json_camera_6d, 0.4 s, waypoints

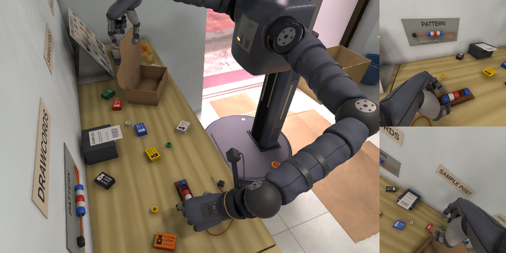R -198 -263 762, -1 73 68, -95 20 -23, 21, tips 15 22 124, 15 72 125, 6 44 75, -10 40 66, -21 39 59. L 3 203 657, -21 23 95, 93 -24 27, 20, tips 15 -22 125, 15 -70 125, 7 -44 65, -10 -41 59, -22 -41 53. Base. Camera 628, 1 -73 -68
{"right": {"position": [-0.198, -0.263, 0.762], "rotation": [0.302, 0.651, -0.696, -0.953, 0.199, -0.226], "gripper": 0.021, "thumb": [0.015, 0.022, 0.124], "index": [0.015, 0.072, 0.125], "middle": [0.006, 0.044, 0.075], "ring": [-0.010, 0.040, 0.066], "little": [-0.021, 0.039, 0.059]}, "left": {"position": [0.003, 0.203, 0.657], "rotation": [-0.290, -0.943, 0.166, 0.933, -0.239, 0.270], "gripper": 0.020, "thumb": [0.015, -0.022, 0.125], "index": [0.015, -0.070, 0.125], "middle": [0.007, -0.044, 0.065], "ring": [-0.010, -0.041, 0.059], "little": [-0.022, -0.041, 0.053]}, "base": [0.000, 0.000, 0.000]}

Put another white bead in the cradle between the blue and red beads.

{"right": {"position": [-0.198, -0.263, 0.763], "rotation": [0.302, 0.651, -0.696, -0.953, 0.199, -0.227], "gripper": 0.021, "thumb": [0.015, 0.022, 0.124], "index": [0.015, 0.072, 0.125], "middle": [0.007, 0.044, 0.074], "ring": [-0.010, 0.040, 0.066], "little": [-0.021, 0.039, 0.059]}, "left": {"position": [0.001, 0.202, 0.656], "rotation": [-0.286, -0.942, 0.176, 0.934, -0.233, 0.269], "gripper": 0.021, "thumb": [0.015, -0.021, 0.125], "index": [0.015, -0.073, 0.125], "middle": [0.006, -0.044, 0.073], "ring": [-0.010, -0.041, 0.063], "little": [-0.021, -0.039, 0.058]}, "base": [0.000, 0.000, 0.000]}
